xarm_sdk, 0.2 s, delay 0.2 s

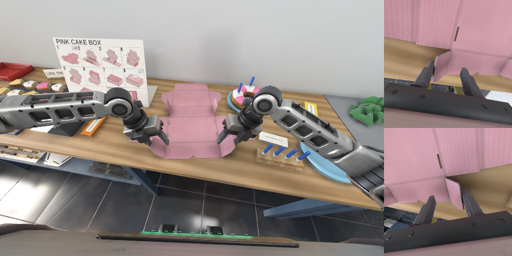R 384 -122 55, -2 30 -95, 6 -95 -30, 55. L 370 137 54, 2 -29 -96, 5 -95 29, 55. Base. Head 2 52. Camera 115 2 477, 62 2 -79, 3 -100 0
right.set_servo_cartesian([383.8, -121.9, 54.7, -162.6, 0.0, 3.3])
right.set_gripper_position(425)
left.set_servo_cartesian([370.2, 136.8, 54.1, 162.9, -0.1, 3.1])
left.set_gripper_position(427)
base.move(0.0, 0.0, 0.0)
head.move(1.9, 52.0)

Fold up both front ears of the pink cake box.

right.set_servo_cartesian([381.5, -74.6, 66.5, -157.2, 0.0, 3.3])
right.set_gripper_position(340)
left.set_servo_cartesian([372.3, 89.4, 65.4, 157.4, 0.0, 3.1])
left.set_gripper_position(341)
